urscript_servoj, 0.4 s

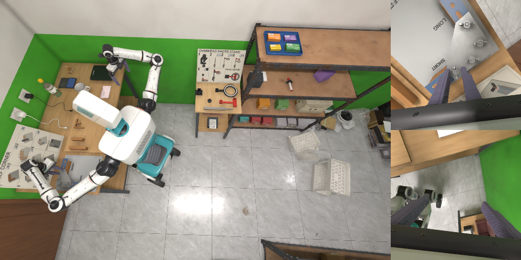R joints 147 71 -114 106 -64 114 -143, 350 -380 296, 0 0 -100, 0 -100 0, 128. L joints 79 66 -73 91 86 -97 -164, 472 416 85, 0 0 -100, 13 99 0, 27. Torso joints 287. Base. Camera -484 158 1425, 14 -32 -94, -91 -42 1
servoj([2.5630, 1.2388, -1.9933, 1.8519, -1.1180, 1.9849, -2.4994]) # right
rq_move(0) # right
servoj([1.3755, 1.1558, -1.2739, 1.5845, 1.4936, -1.6889, -2.8582]) # left
rq_move(202) # left
set_torso([0.287])
set_base([0.000, 0.000, 0.0000])

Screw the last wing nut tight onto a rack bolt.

servoj([1.4066, 1.1541, -1.2844, 1.5816, 1.5042, -1.7066, -1.9629]) # left
